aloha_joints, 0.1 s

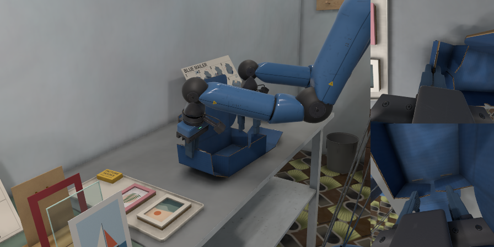R joints -36 22 80 0 -101 -46, 475 67 82, 0 0 -100, 99 -14 0, 55. L joints 27 15 91 16 -97 -31, 532 376 103, 25 -17 -95, -14 -98 14, 6. Torso joints 759. Base. Camera -24 1159 535, 56 -76 -33, -82 -57 -8
[0.465, 0.260, 1.589, 0.272, -1.694, -0.533, 0.06, -0.620, 0.376, 1.389, 0.002, -1.761, -0.808, 0.59, 0.759, 0.000, 0.000, 0.000]

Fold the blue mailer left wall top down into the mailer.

[0.366, 0.207, 1.715, 0.151, -1.693, -0.469, 0.00, -0.623, 0.368, 1.365, -0.003, -1.728, -0.803, 0.59, 0.758, 0.000, 0.000, 0.000]
